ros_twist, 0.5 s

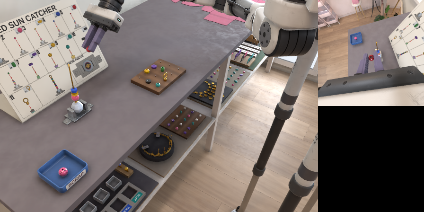R 772 -53 239, 33 67 -67, 89 -45 -1, 16. Camera 448 711 696, 10 -75 -65, -99 -16 3

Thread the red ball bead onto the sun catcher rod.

twist: {linear: {x: 0.091, y: 0.088, z: -0.020}, angular: {x: 0.00, y: 0.00, z: 0.00}}
gripper: {position: 0.000}
